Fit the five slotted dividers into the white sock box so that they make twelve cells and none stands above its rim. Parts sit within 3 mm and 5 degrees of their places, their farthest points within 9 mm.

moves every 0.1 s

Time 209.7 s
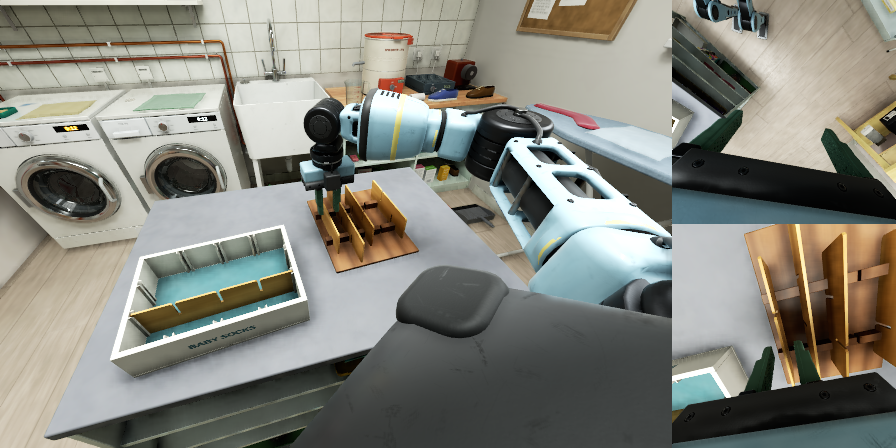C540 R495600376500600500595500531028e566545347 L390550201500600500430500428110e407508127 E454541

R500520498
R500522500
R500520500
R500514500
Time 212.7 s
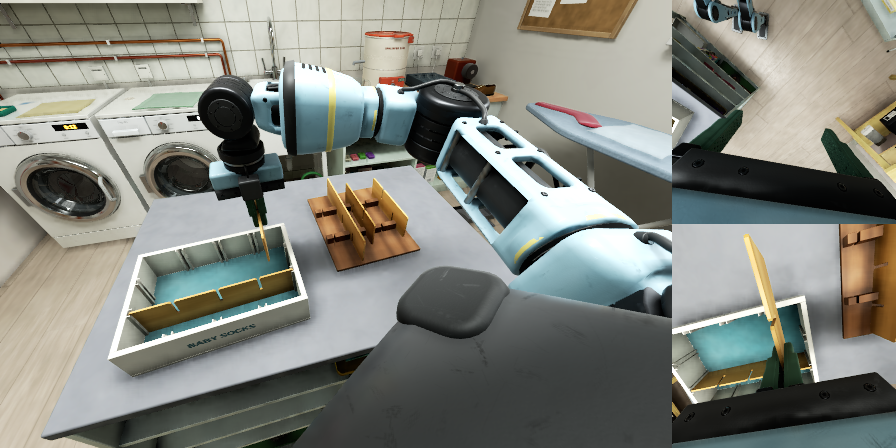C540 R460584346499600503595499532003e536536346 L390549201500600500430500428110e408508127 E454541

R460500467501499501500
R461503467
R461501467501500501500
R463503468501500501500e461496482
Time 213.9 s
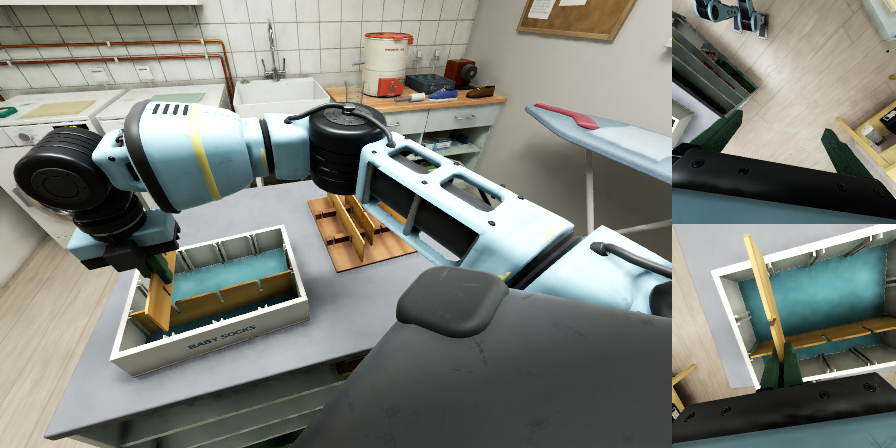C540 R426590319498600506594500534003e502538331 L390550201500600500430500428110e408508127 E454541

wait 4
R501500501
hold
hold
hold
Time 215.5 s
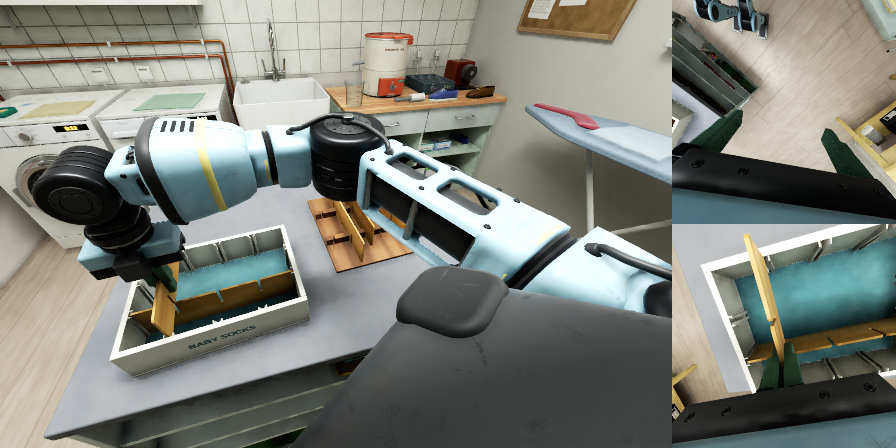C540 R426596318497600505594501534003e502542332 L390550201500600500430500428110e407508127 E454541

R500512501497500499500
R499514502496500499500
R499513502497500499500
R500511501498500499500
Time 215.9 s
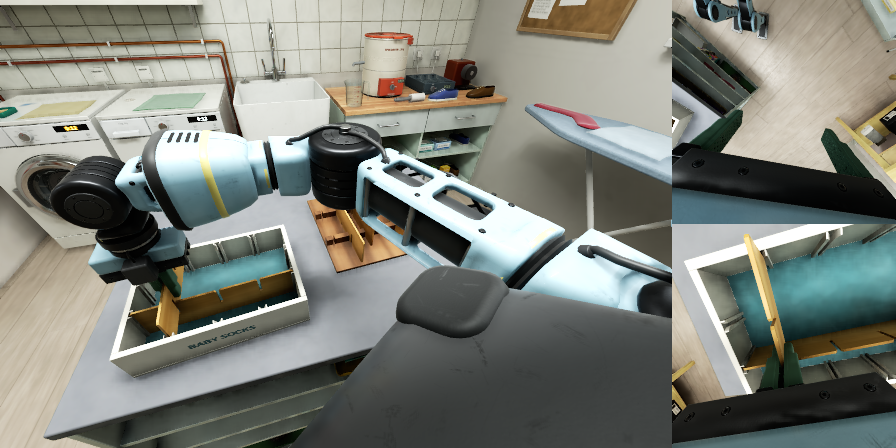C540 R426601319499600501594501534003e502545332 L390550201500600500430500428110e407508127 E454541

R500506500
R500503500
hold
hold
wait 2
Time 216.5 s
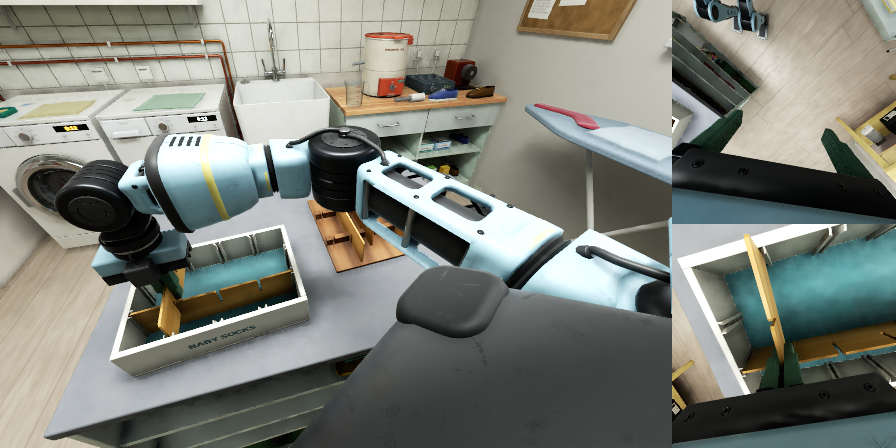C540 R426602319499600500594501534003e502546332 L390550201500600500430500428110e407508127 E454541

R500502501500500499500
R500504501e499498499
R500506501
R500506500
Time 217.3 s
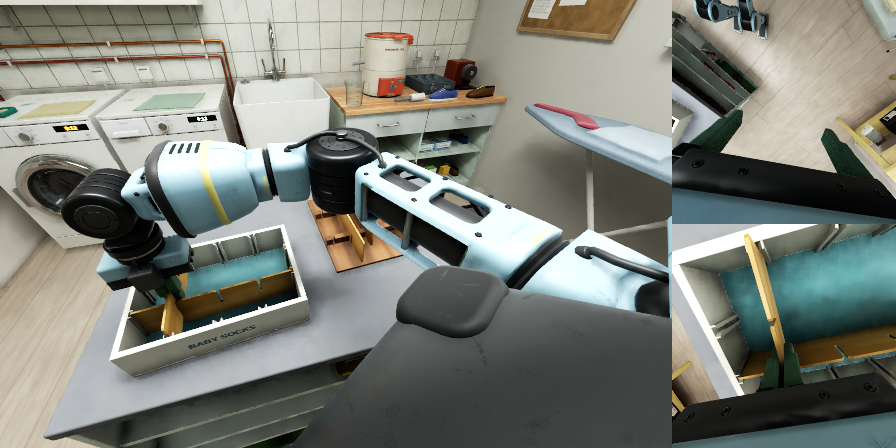C540 R426605319500600500594500534003e501547331 L390549201500600500430500428110e407508127 E454541

R500507500
R500507500
R500507500
R500507501
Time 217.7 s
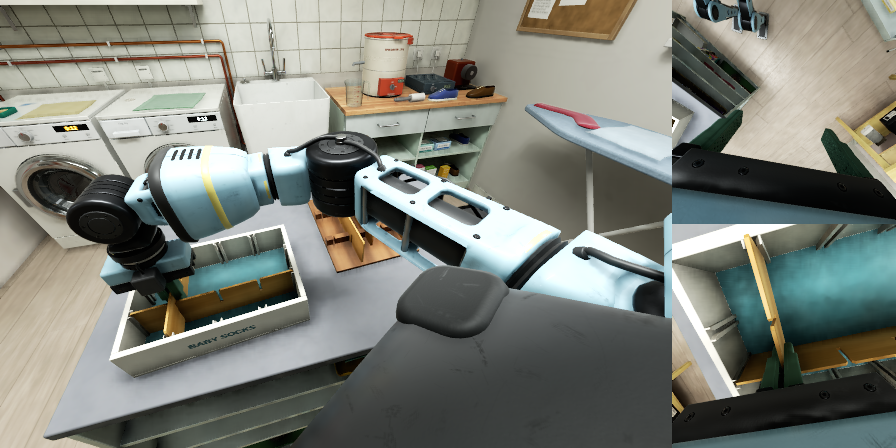C540 R426607319500600500594500534003e501548331 L390549201500600500430500428110e407508127 E454541

R500506501
R500506501
R500507500
R500507500
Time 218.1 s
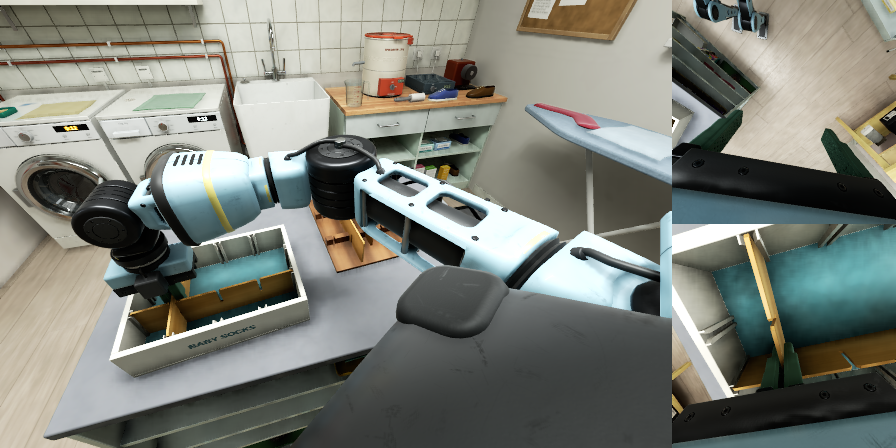C540 R426610319500600500594500534003e501549331 L390549201500600500430500428110e407508127 E454541

R500506501
R500505501
hold
hold
R500502500500501500526
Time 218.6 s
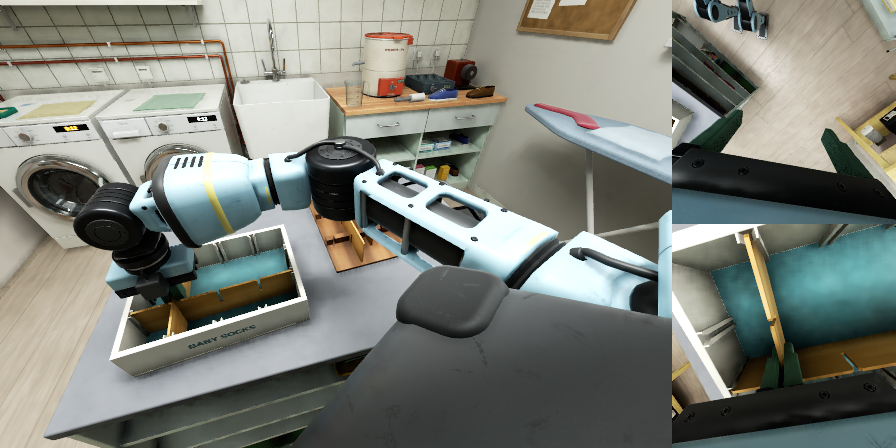C540 R426610319500600500594500534003e501550331 L390549201500600500430500428110e407508127 E454541

R500501500
R500500500500500500500
R500498500
R500493500
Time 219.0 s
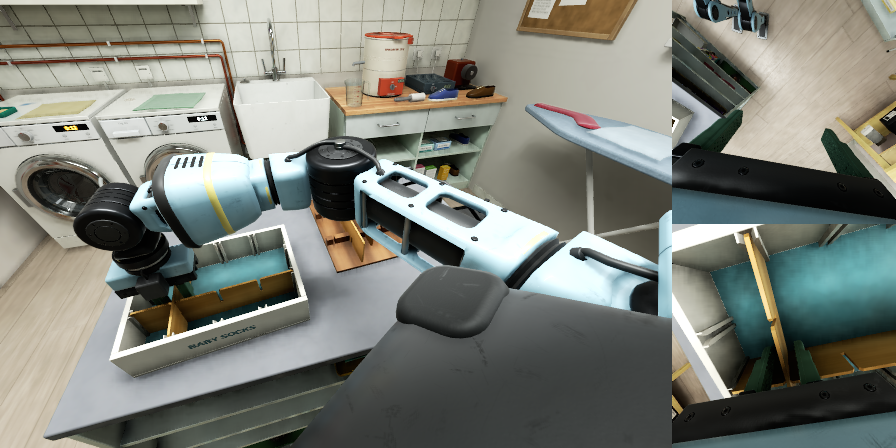C540 R426610319500600500594500533029e501550331 L390549201500600500430500428110e408508127 E454541

R500487501
R501476501
R503468502e502481502
R511464509e510477507
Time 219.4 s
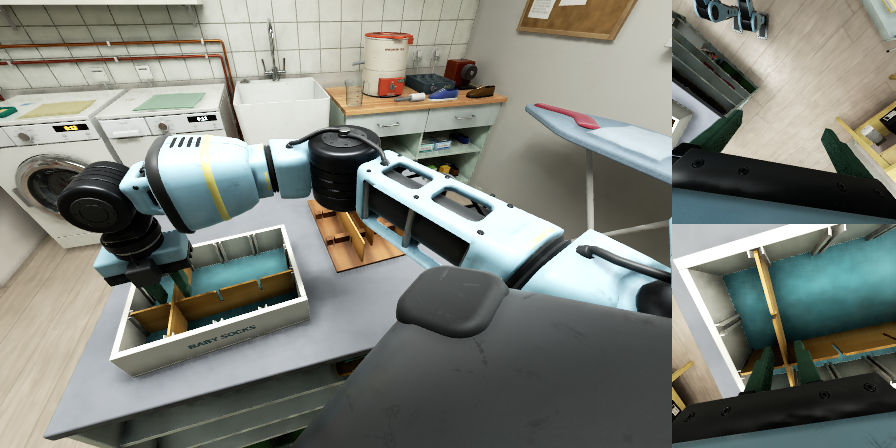C540 R426601319500600500594500533029e502545332 L390549201500600500430500428110e408508127 E454541

R521465518
R531474526
R537485531
R539493533
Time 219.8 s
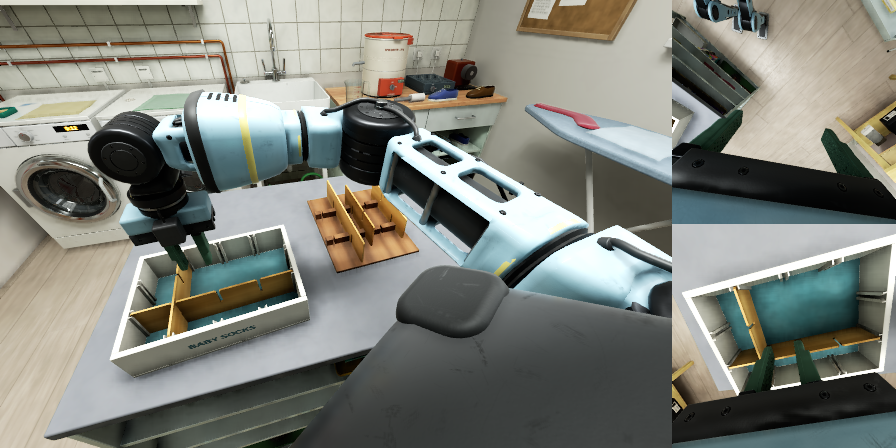C540 R439589329500600500594500533029e515539339 L390550201500600500430500428110e407508127 E454541

R540498532500501499500e539500517
R540500533e542500515
R540500533e540499512
R541500533e542502510
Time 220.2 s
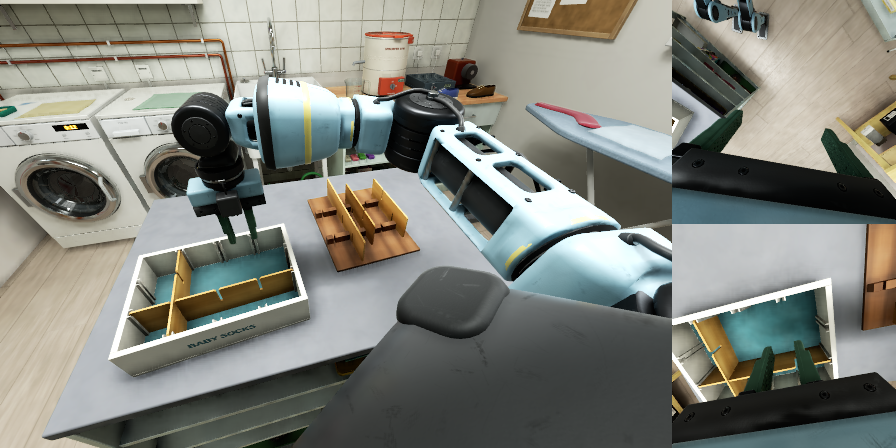C540 R457588343500600500595500532029e533538346 L390549201500600500430500428110e408508127 E454541

R540499533e540500507
R540502533500501500500
R539499533500501500500
R541502532
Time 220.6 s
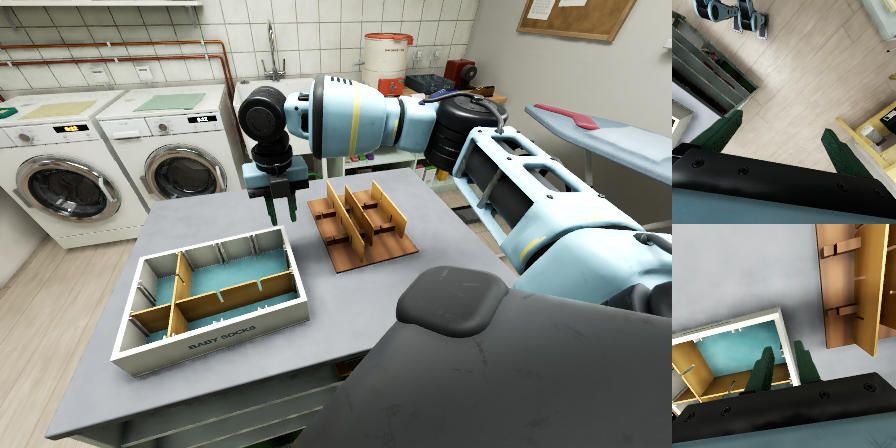C540 R474589358500600500595500532029e550541348 L390550201500600500430500428110e407508127 E454541

R540500533
R540500533
R540500533500501500500e530499497
R540501533
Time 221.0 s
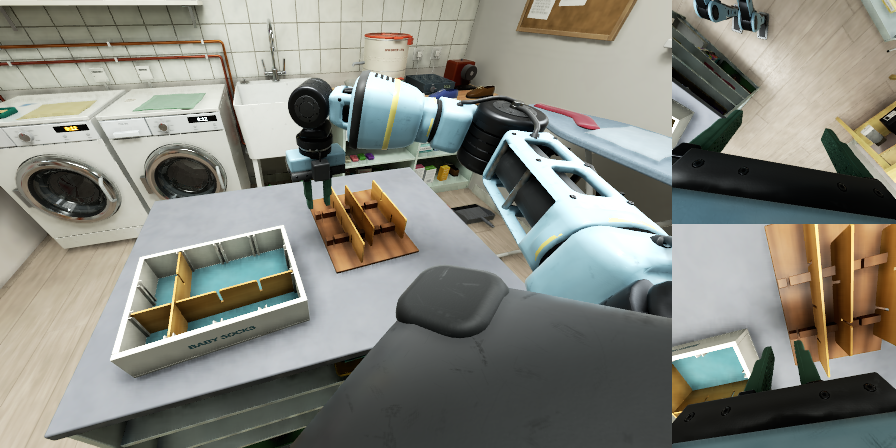C540 R492589372500600500595500531029e564541347 L390550201500600500430500428110e407508127 E454541

R540503532
R537505530
R533508527
R526511522
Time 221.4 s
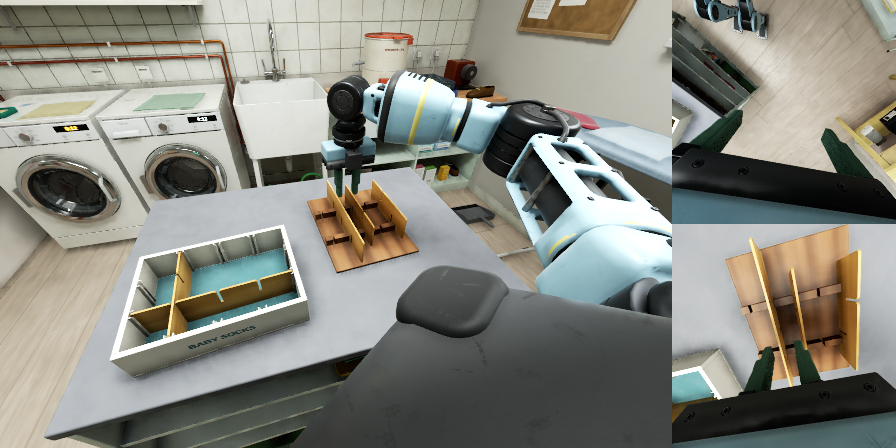C540 R508591384500600500595500531029e574543346 L390550201500600500430500428110e407508127 E454541

R519513516
R511512509
R505511504
R501506501
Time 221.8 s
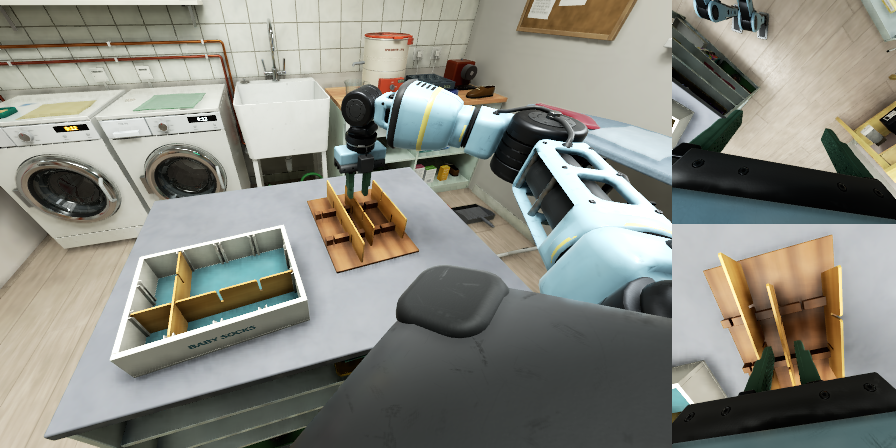C540 R514596389500600500595500531029e576545345 L390550201500600500430500428110e407508127 E454541

R500502500
hold
hold
R499504500
R498509501
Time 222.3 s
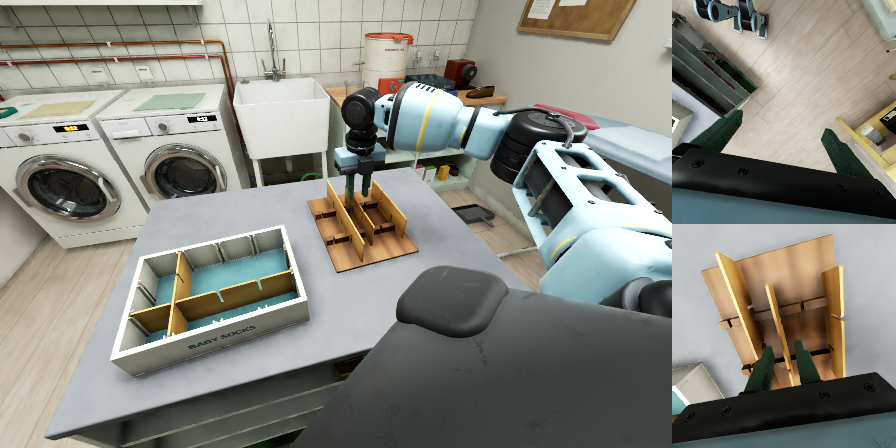C540 R514598389500600500595500531029e576545345 L390550201500600500430500428110e407508127 E454541

R498516501500501500500
R499521500e500502500
R500522500
R500519500
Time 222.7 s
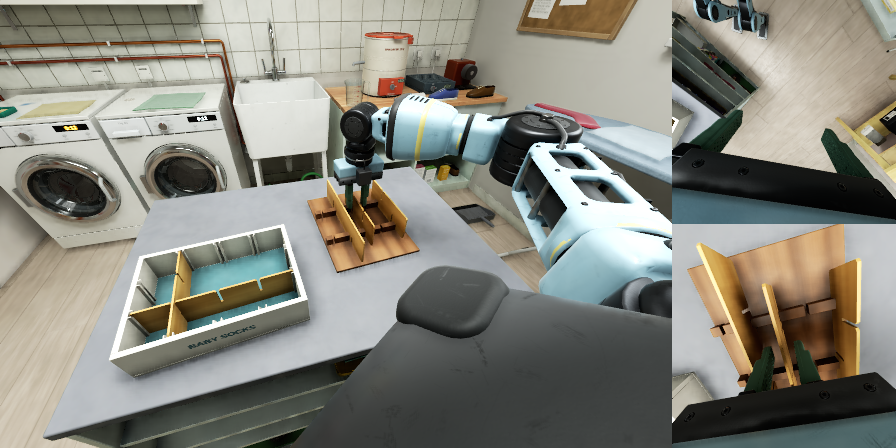C540 R514605389500600500595500530029e576546345 L390549201500600500430500428110e408508127 E454541

R500514500
R500509500
hold
hold
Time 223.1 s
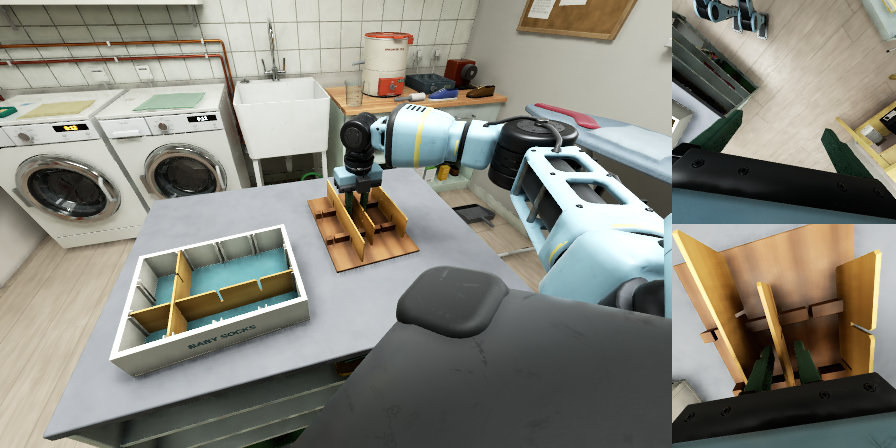C540 R514610389500600500595500530029e575548345 L390549201500600500430500428110e408508127 E454541

R500500500
hold
R500500500500500500471
hold
hold
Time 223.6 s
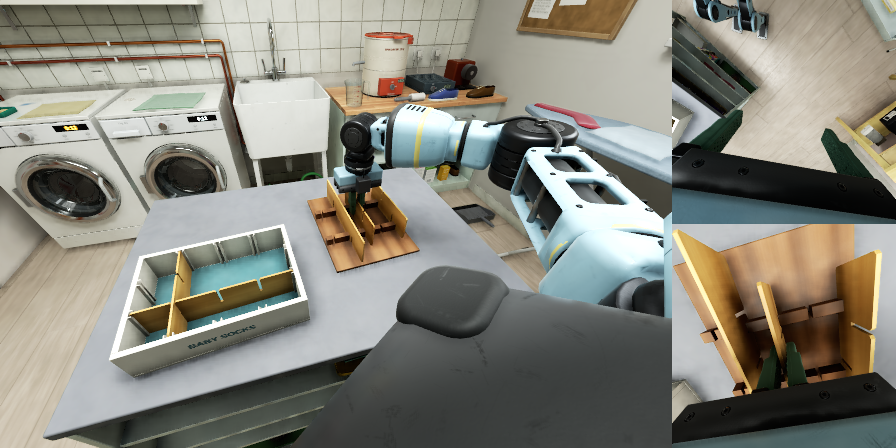C540 R514610389500600500595500530003e576548345 L390549201500600500430500428110e408508127 E454541

hold
R500499500
R500494500
R500486500
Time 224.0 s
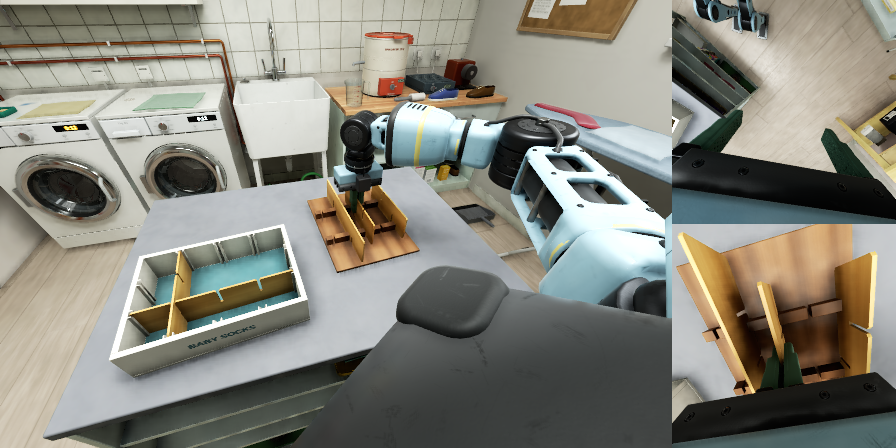C540 R514608389500600500595500530003e576547345 L390549201500600500430500428110e408508127 E454541

R500474500
R499465499500501500500
R495462495500507500500
R490464490500513500500
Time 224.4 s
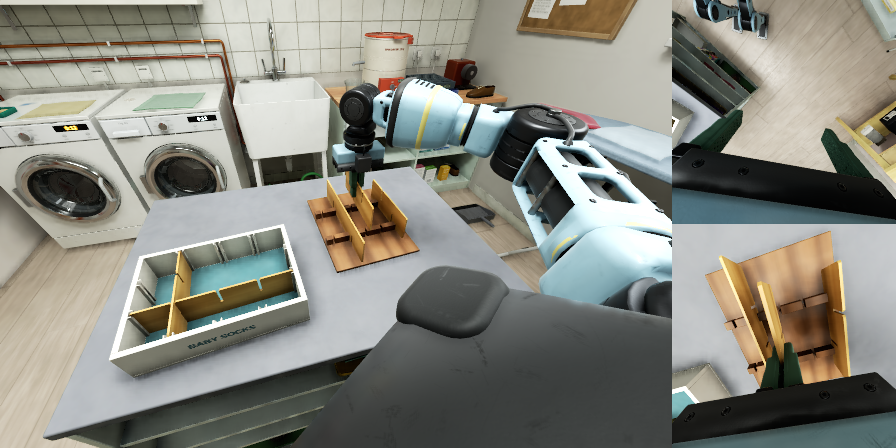C540 R512593388500600500597500523003e576544345 L390549201500600500430500428110e408508127 E454541

R486474488500517500500
R485483487500518500500e492491502
R485490486500519499500
R485493486500519499500
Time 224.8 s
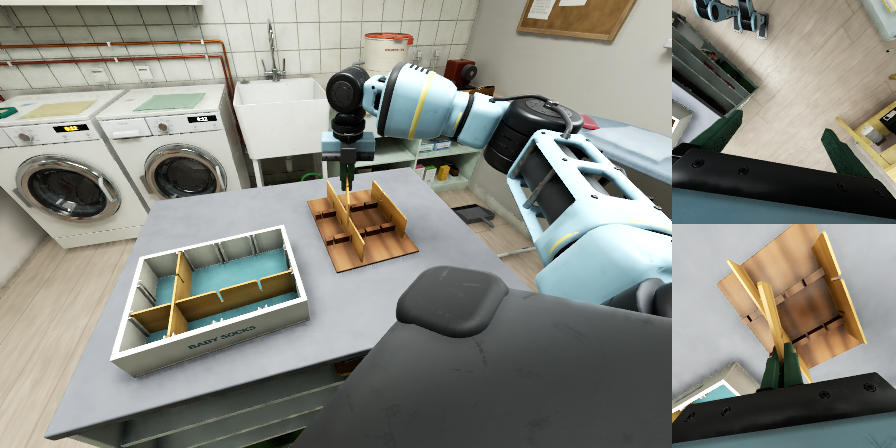C540 R506587382500600501600500495003e573541346 L390550201500600500430500428110e407508127 E454541

R485496486500519500500
R485496486500519500500
R486497487500519500500
R485498487500519500500
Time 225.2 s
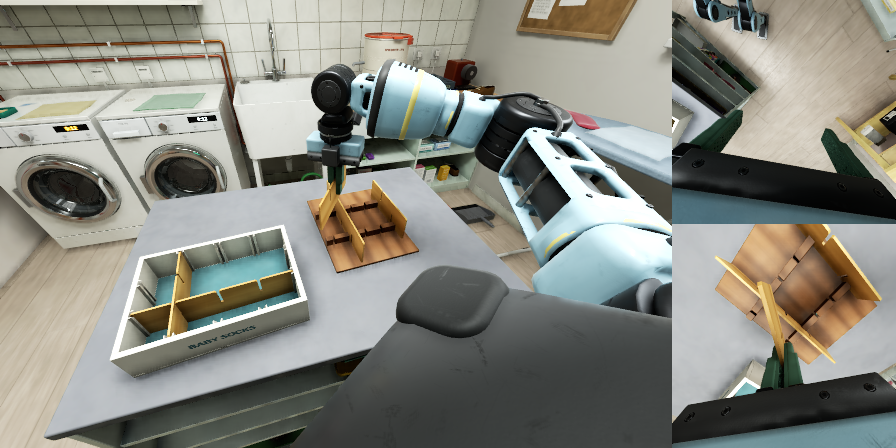C540 R499585376501600501595500467003e569541347 L390550201500600500430500428110e407508127 E454541

R485498486500519500500
R485499486500519500500e490495502
R485500486500519500500
R485499486501519500500
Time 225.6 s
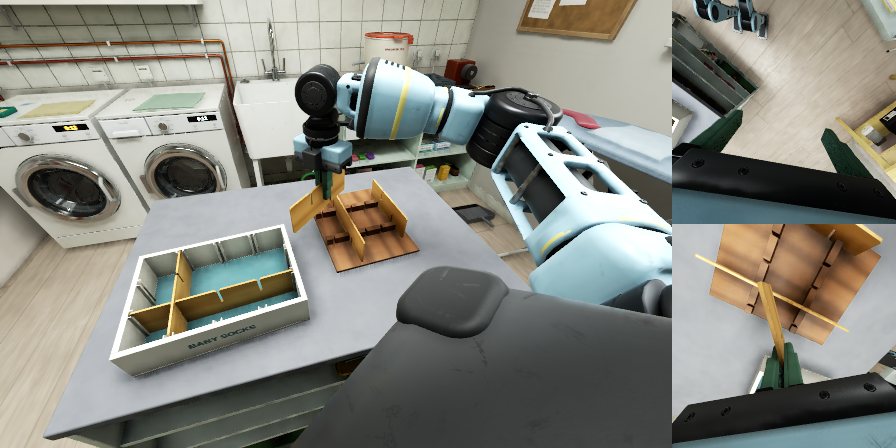C540 R493584370501600501581500442003e565539347 L390549201500600500430500428110e408508127 E454541

R486499486501519499500
R486500486500519499500
R485500487500519500500
R485500487500519500500
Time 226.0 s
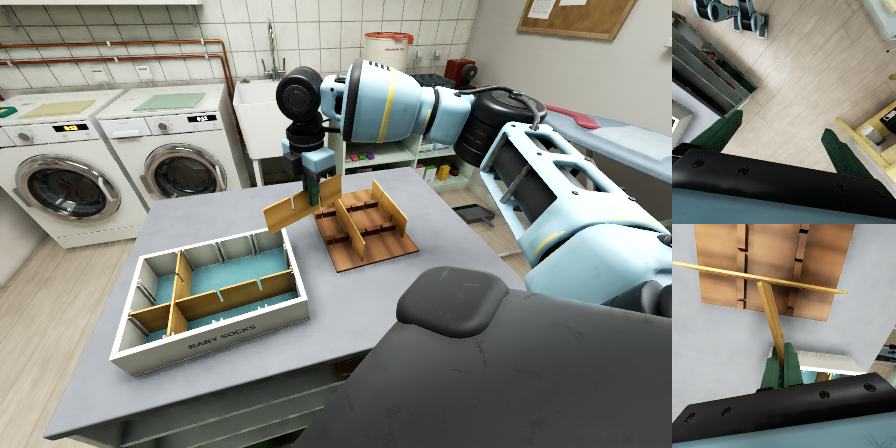C540 R486584364502600501561500421003e560539348 L390549201500600500430500428110e408508127 E454541

R485500486500519500500
R485500486500519500500
R485500486500519500500e488495500
R486500486500519500500
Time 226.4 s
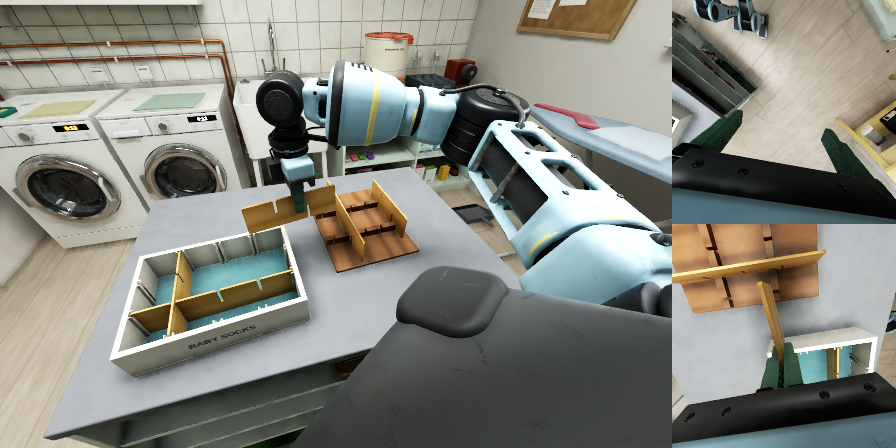C540 R479584358502600501536500407003e554538348 L390550201500600500430500428110e408508127 E454541

R486500486500519500500
R485501486500519499500
R485500486500519499500
R485500486500519500500
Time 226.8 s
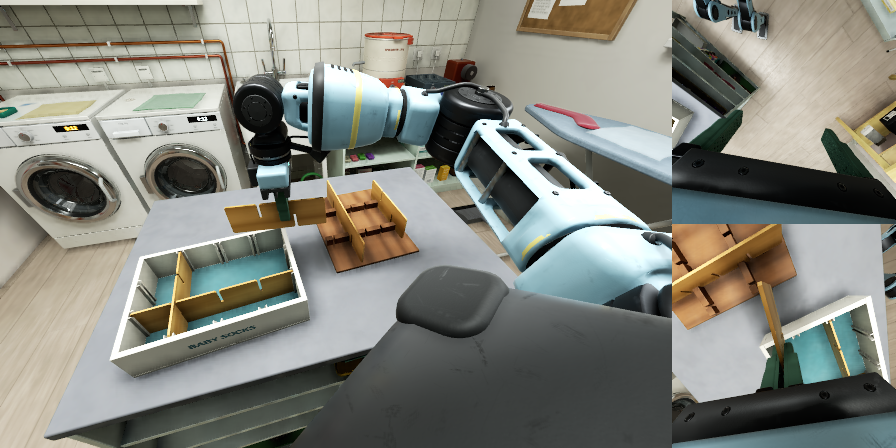C540 R473585352503600500508500400003e548537348 L390550201500600500430500428110e408508127 E454541

R486500486500519500500
R486500486500519500500
R485500487500519500500e485495498
R485500486499519500500
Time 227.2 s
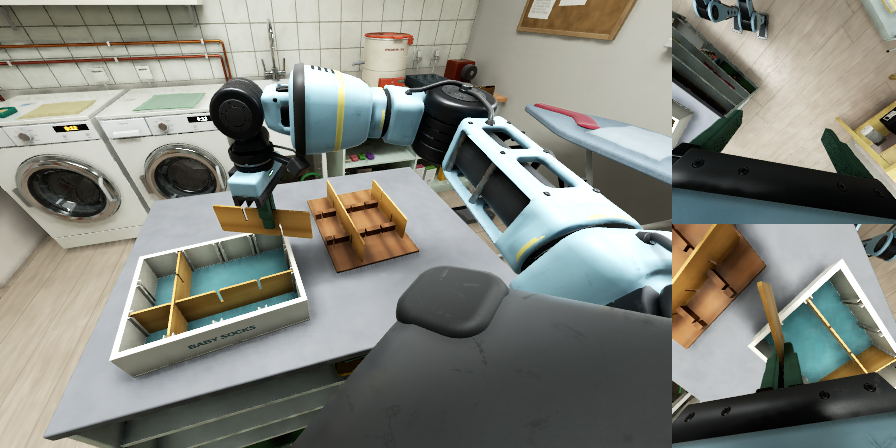C540 R466584346503600499479500402003e542536347 L390550201500600500430500428110e408508127 E454541

R485499486500519500500
R485499486500519500500
R485500486500519500500
R485501486500519499500
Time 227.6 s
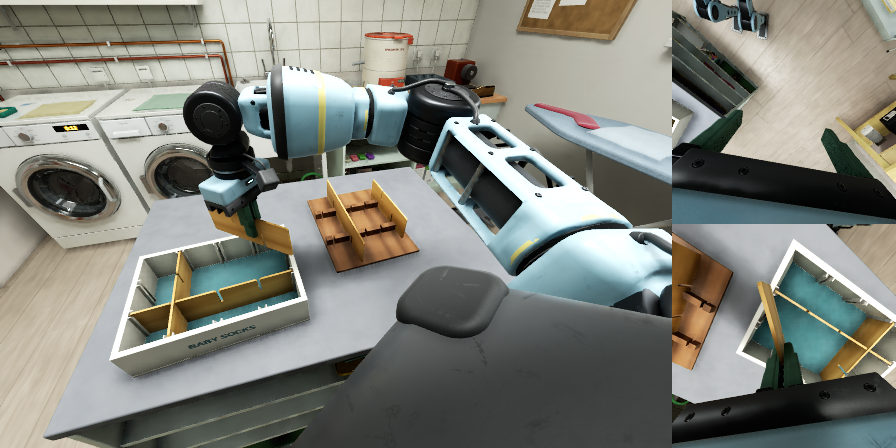C540 R460584340503600498452500412003e535535346 L390549201500600500430500428110e408508127 E454541

R485501486500519499500
R485501486500519500500
R486501487500519500500e487498496
R486502486499519500500e485495495
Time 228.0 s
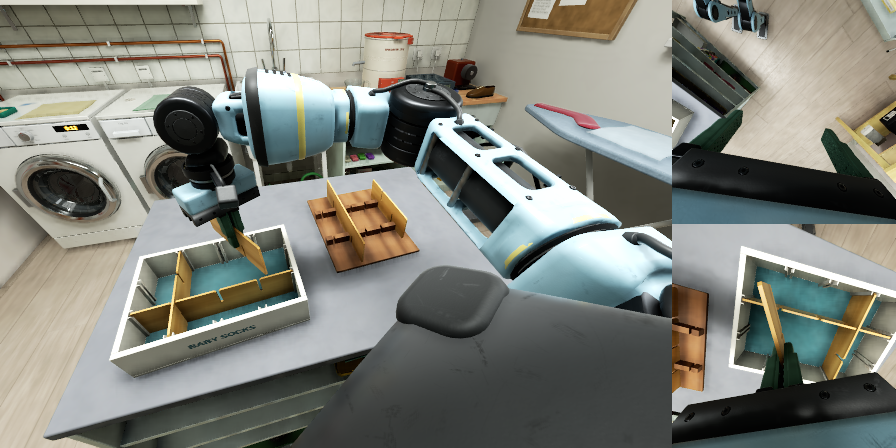C540 R453585334503600497429500430003e528535344 L390549201500600500430500428110e408508127 E454541

R485502486499519500500e486497495
R485502486500519500500
R486504487500518500500
R486505488500516500500
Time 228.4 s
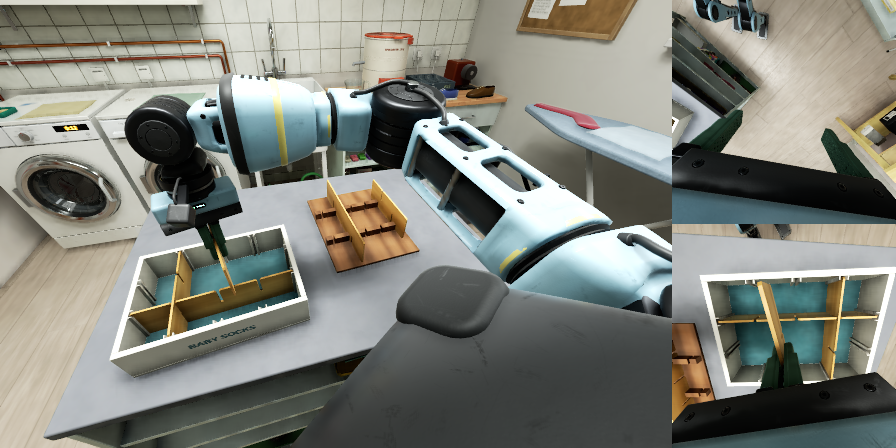C540 R447586329502600496412500452003e522534342 L390550201500600500430500428110e408508127 E454541

R489506490500513500500
R492506492500511500500
R494507495500508500500
R496507497500505500500
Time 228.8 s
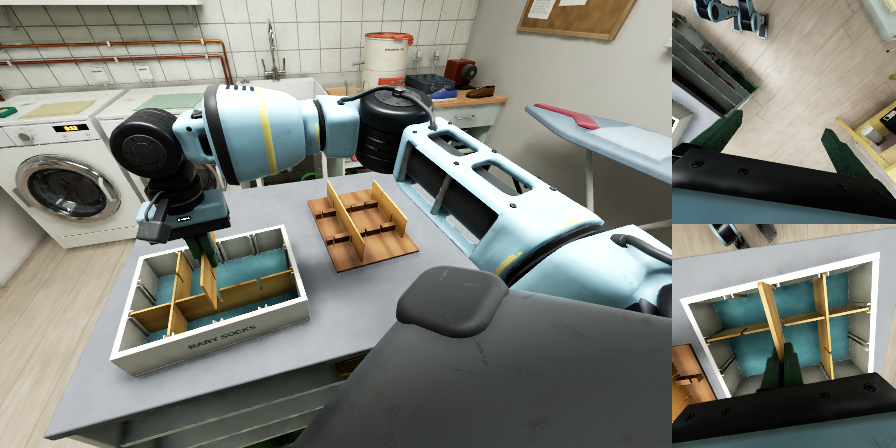C540 R443589326501600495406500465003e518536341 L390549201500600500430500428110e408508127 E454541

hold
hold
R500500500
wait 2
R501503498
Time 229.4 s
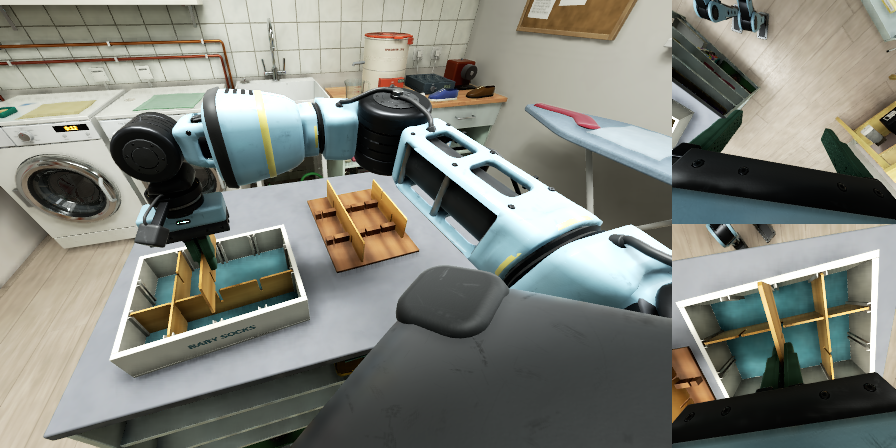C540 R443590325501600495406500466003e518536340 L390549201500600500430500428110e408508127 E454541

R501507497
R500509498
R500508500
R500508501
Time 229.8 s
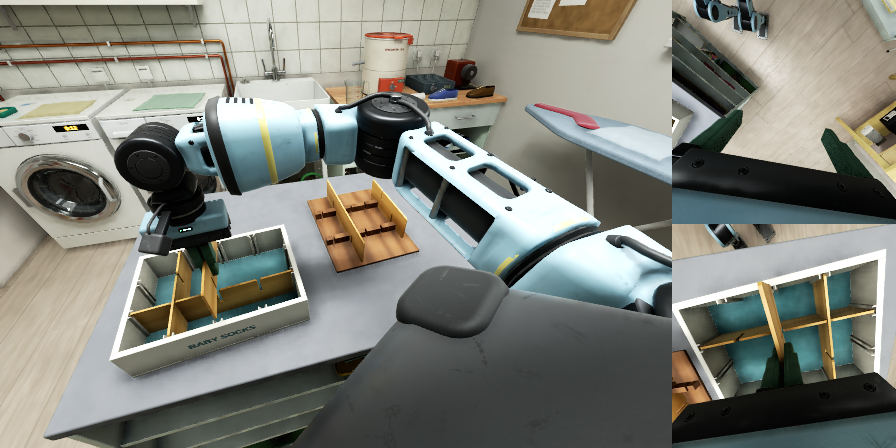C540 R443593325501600495406500466003e518538341 L390550201500600500430500428110e408508127 E454541

R499508502
R499508502
R500508500501500501500
R500510499503500501500e500499500
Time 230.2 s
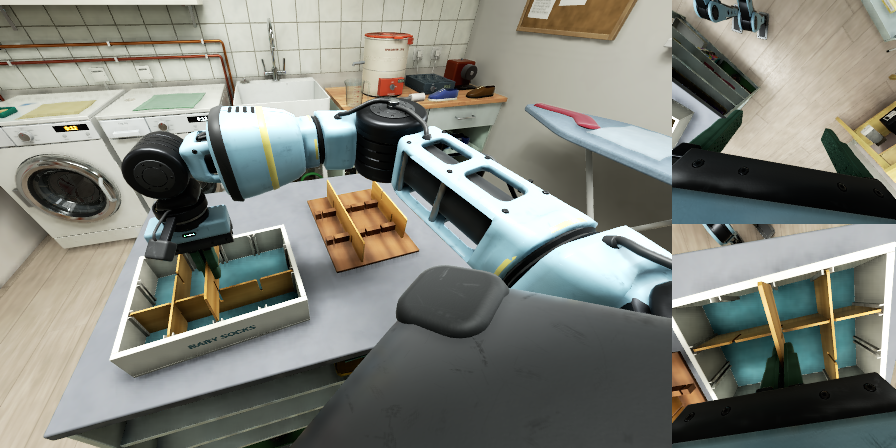C540 R443596325501600496406499466003e518540341 L390549201500600500430500428110e408508127 E454541

R501515499504500501500
R500516499504500501500
R501514499503500501500
R500509500
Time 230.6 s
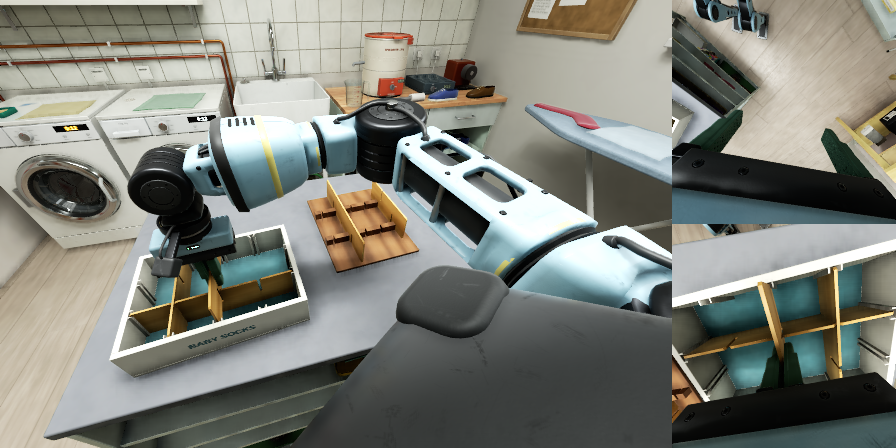C540 R443601325499600501406500466003e518540341 L390550201500600500430500428110e407508127 E454541

hold
hold
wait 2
R501505501
R501506501
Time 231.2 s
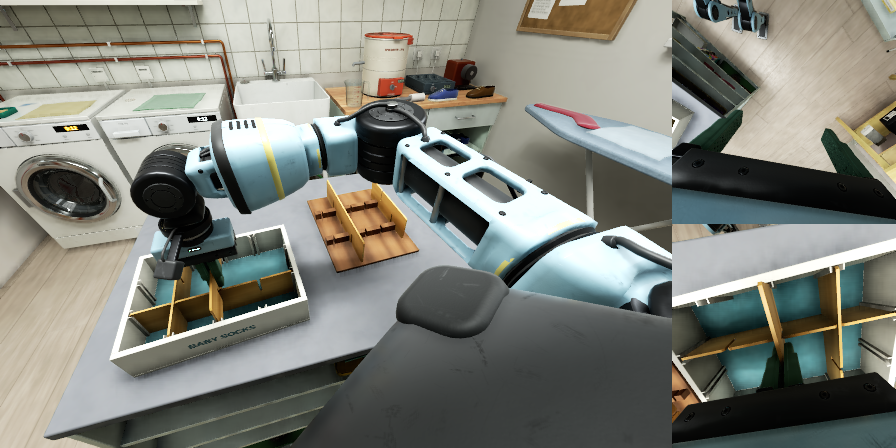C540 R443601325499600501406499466003e518540341 L390550201500600500430500428110e407508127 E454541

R501508501
R500509500
R501510500
R501510500
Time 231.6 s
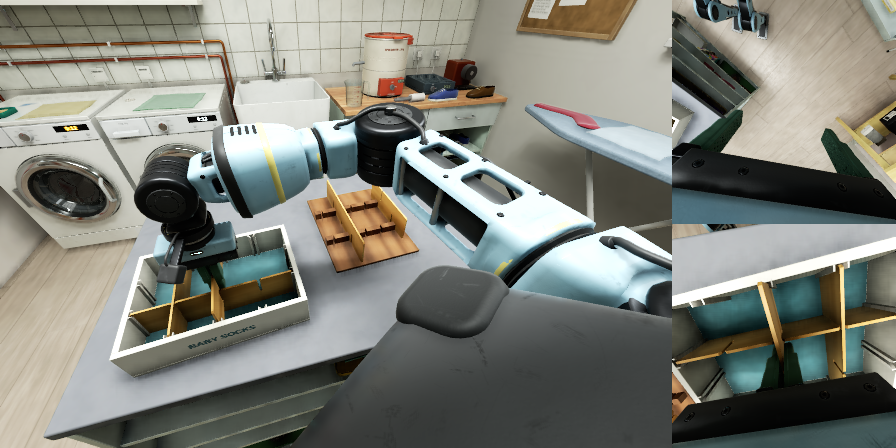C540 R443604325499600501406499466003e518541341 L390550201500600500430500428110e407508127 E454541

R501510500
R501509500
R501509500
R501510500
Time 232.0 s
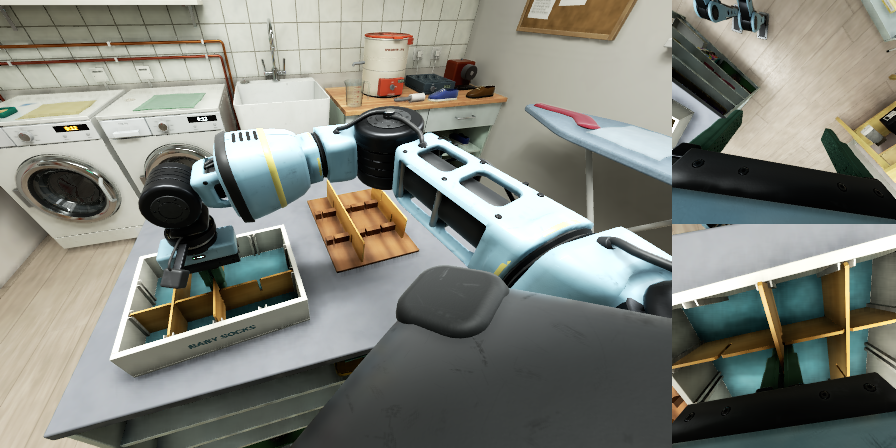C540 R443606325499600501406499466003e518543341 L390550201500600500430500428110e407508127 E454541

R501510500
R501510500
R501510500
R501510500
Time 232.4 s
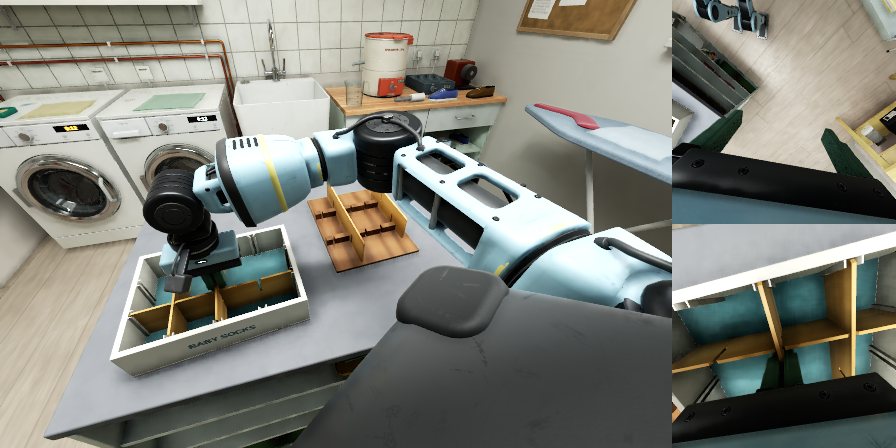C540 R443609325499600501406499466003e518544341 L390550201500600500430500428110e407508127 E454541

R501509500
R501509500
R501510500
hold
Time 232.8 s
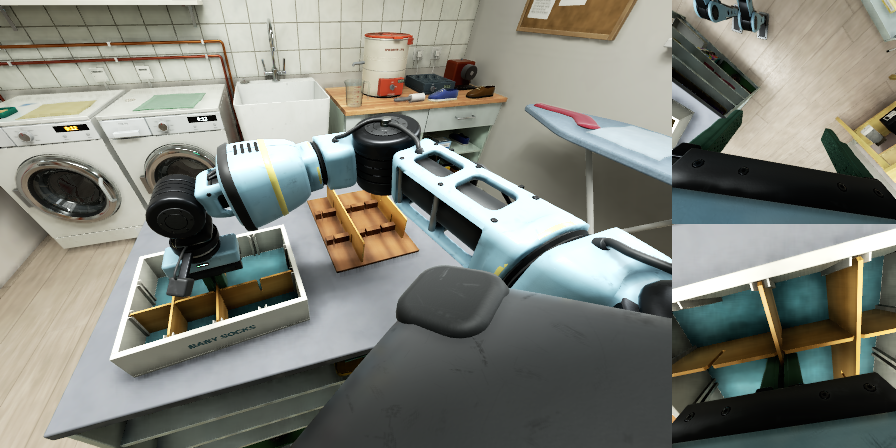C540 R443610325499600501406499466003e517545341 L390549201500600500430500428110e407508127 E454541

R501504500
R501503500
hold
hold
R501502500500500499526
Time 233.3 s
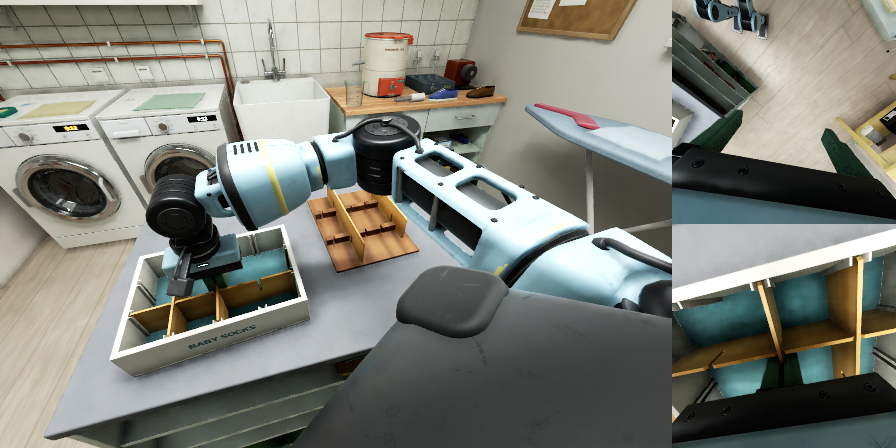C540 R443610325499600501406499466003e518545341 L390549201500600500430500428110e408508127 E454541

R501501500
R500499500
R500497500
R500493500
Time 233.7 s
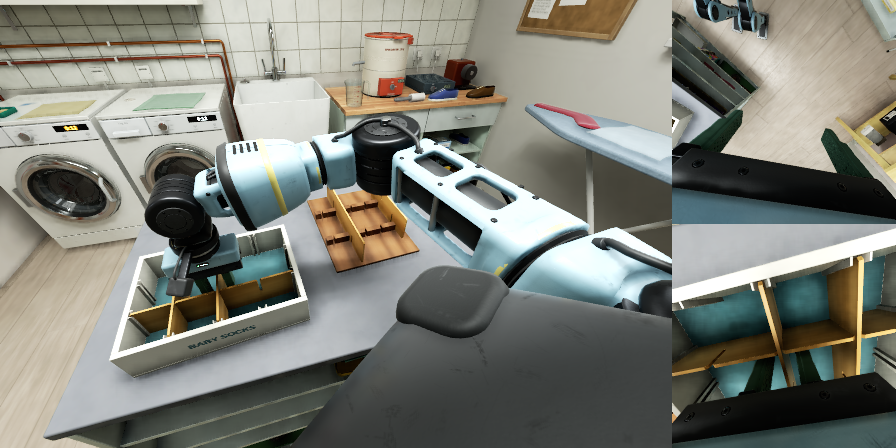C540 R443610325500600501406500466029e517545341 L390549201500600500430500428110e408508127 E454541

R500487500
R500477500e502485500
R502468502
R511464509
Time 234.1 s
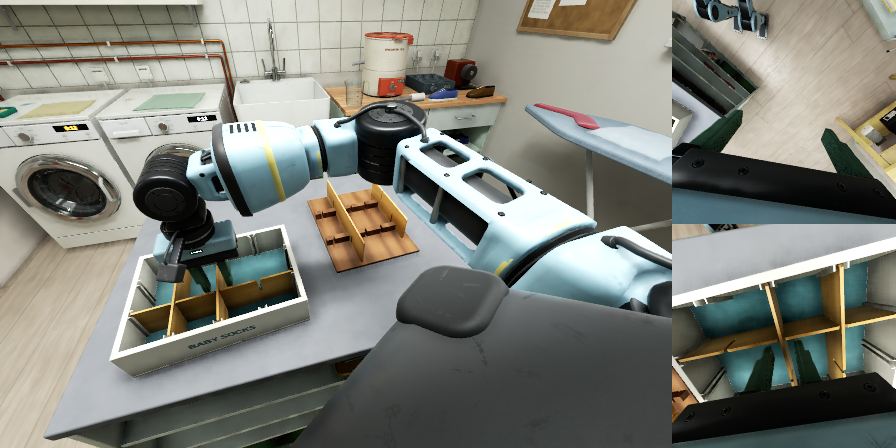C540 R444601325499600501406500466029e518540341 L390549201500600500430500428110e408508127 E454541

R522465516500501500500
R533473523
R540484527e543492512
R542494530e544496510
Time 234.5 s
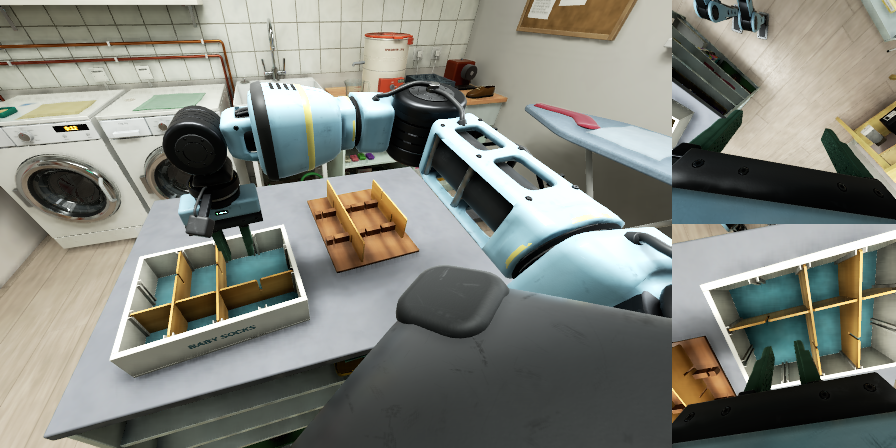C540 R457589334499600501406499467029e533535345 L390550201500600500430500428110e408508127 E454541

R542498530
R543500530
R543500530
R542500530500501499500
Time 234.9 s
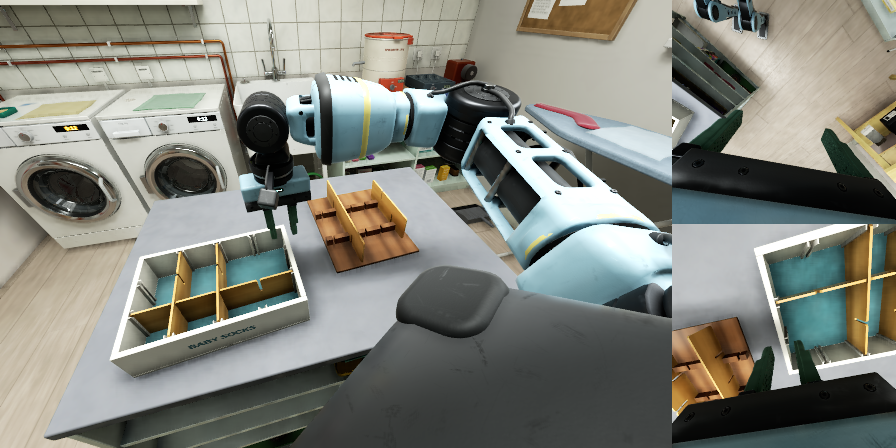C540 R476589347499600501406499467029e553537348 L390550201500600500430500428110e407508127 E454541

R542500530e540503499
R543500530e540503495
R543499530e539503493
R542499530e536505493
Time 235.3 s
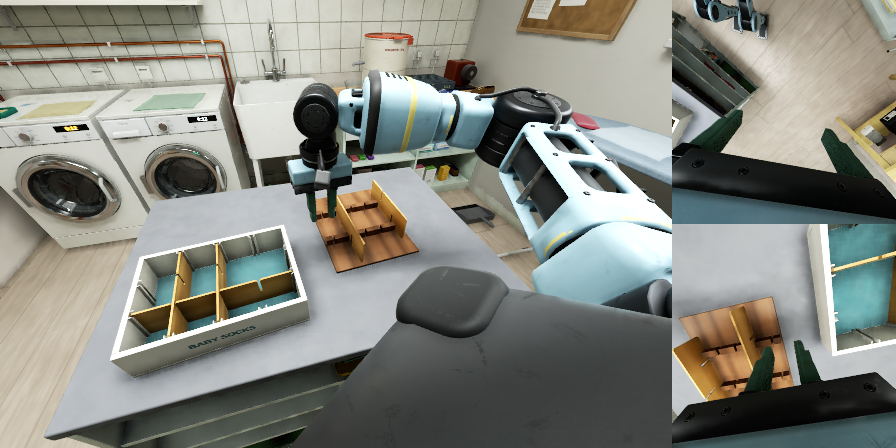C540 R495589360500600501405500468029e570538346 L390550201500600500430500428110e407508127 E454541

R542499530e532506492
R542500530500501500500e530505491
R543500530e528504490
R543501530
